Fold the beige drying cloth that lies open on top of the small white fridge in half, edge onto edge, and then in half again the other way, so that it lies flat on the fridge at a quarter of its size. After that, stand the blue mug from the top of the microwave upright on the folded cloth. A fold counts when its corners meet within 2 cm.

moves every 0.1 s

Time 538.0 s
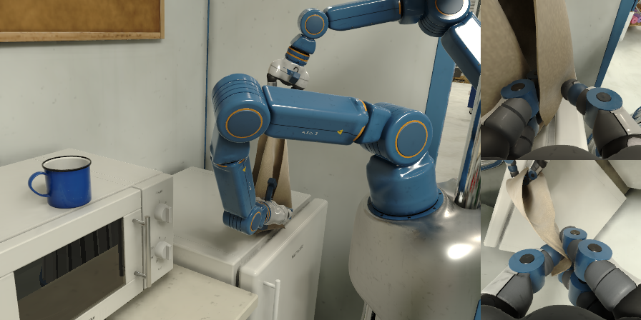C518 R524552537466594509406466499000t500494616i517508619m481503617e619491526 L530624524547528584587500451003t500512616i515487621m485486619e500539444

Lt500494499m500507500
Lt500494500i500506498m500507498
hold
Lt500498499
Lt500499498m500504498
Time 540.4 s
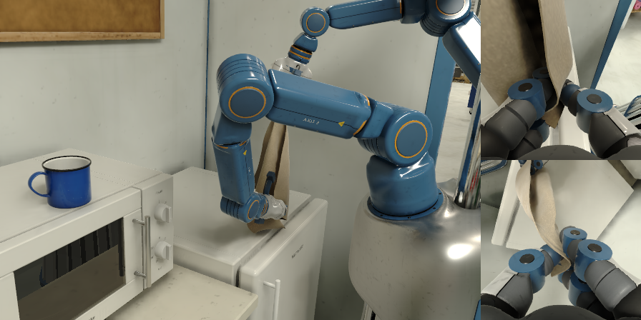C518 R528551543469595510405468506000t500494616i517508619m480503617e621490528 L527620522546539580586501450000t500505615i517492620m482493619e501528446

R514500518498506498500 L491486494490501507500
R515501518498507498500 L491485495489501508500
R515501517498507498500 L492484495489501508500
R516502516498506498500 L493483495489501508500
R517503516498506498500 L494483495489501507500
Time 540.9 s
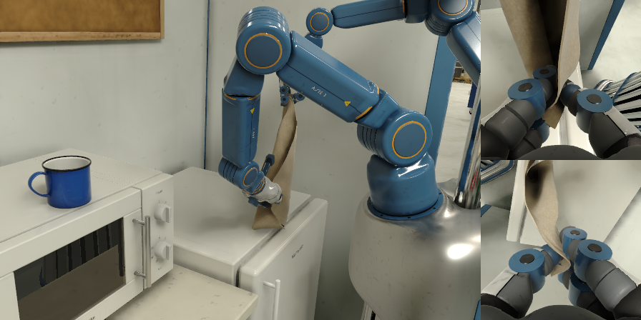C518 R535552552473596510406472517000t500494616i517508619m480503617e625490531 L523613519541559570586502448000t500505615i517492620m482494619e510507454

R517504515498506498500 L496482495489502507500
R517505514499507497500 L496481495489502508500
R517505512499507497500 L497480495490501508500
R518505511498507498500 L498480494490501508500
R519506510498507498500 L500480494489502507500
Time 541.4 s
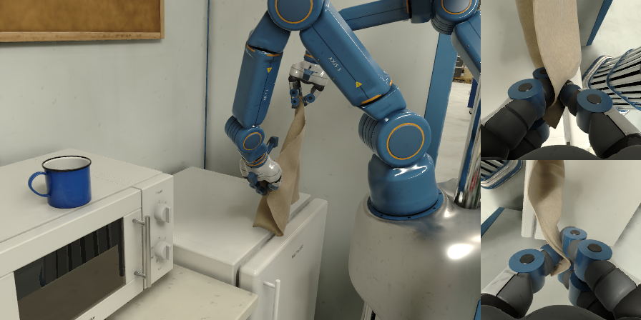C518 R544555560479597510407477530000t500494616i517508619m480503617e629489533 L521603516533577555584503446000t500505615i517492620m482494619e525489461

R519506509498506498500 L501479496489502507500
R519507508498506498500 L502479496489501508500
R520508507498507497500 L503478495489501508500
R521508506498507497500 L504477495489501507500
R521508505498506498500 L506477495489501507500
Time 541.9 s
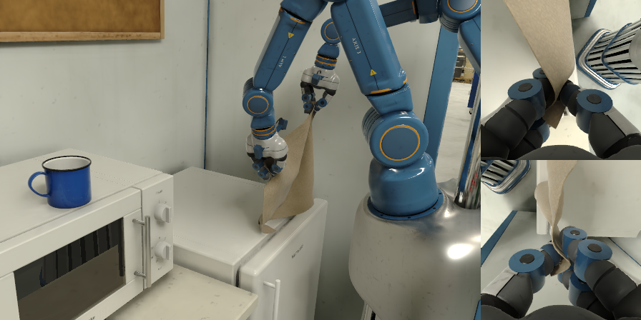C518 R556559565485598508412483543000t500494616i517508619m480502617e634487535 L522590513521592534582502443000t500505615i517492620m482494618e543477464

R521509504498506498500 L507477496489501508500
R522510502498507498500 L508477496489501508500
R521509501499507498500 L508476496489501507500
R520510500499506497500 L509477496489501507500
R518509500498505498500 L508479497490501507500
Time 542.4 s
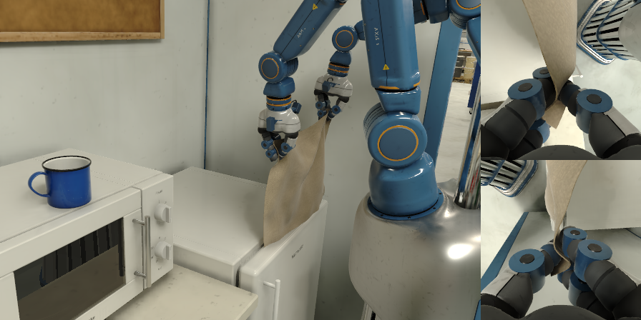C518 R567564567490599507417488554000t500494616i517508619m480502617e640485535 L527577511508599513580501441000t500505615i517492620m482494618e561471462

R516508500498505498500 L508481499492501506500i498513492
R513506499499504498500 L507485500493501504500
R509505498499503499500 L506488499495501503500
R506504499 L504492499497500502500e511498502
R504502499500502499500e504501503 L503495500498500501500
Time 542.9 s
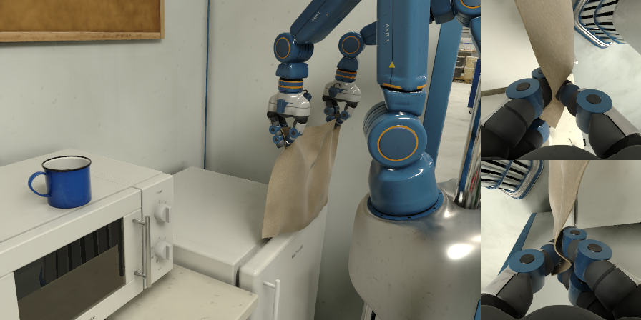C518 R573568567492600505420491560000t500494616i517508619m480502617e643484535 L530569511501600501580500439000t500504615i518492620m482494618e570469462

Re503501502 L501497500
R501501500500500500500
L500500499500500500500
hold
hold
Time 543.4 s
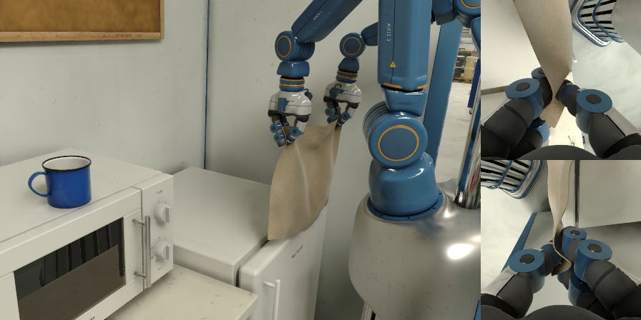C518 R574568567493600505421491561000t500494616i517508619m480502617e643485535 L531569511500600500579500439000t500504615i518492620m482494618e570469462

hold
hold
hold
hold
hold
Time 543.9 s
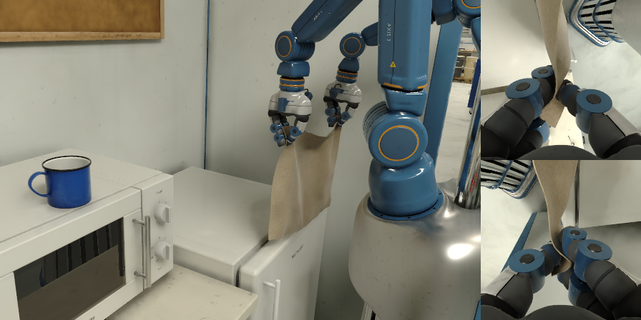C518 R574568567493600505421491561000t500494616i517508619m480502617e643485535 L531569511500600500579500439000t500504615i518492620m482494618e570469462

hold
hold
hold
hold
hold
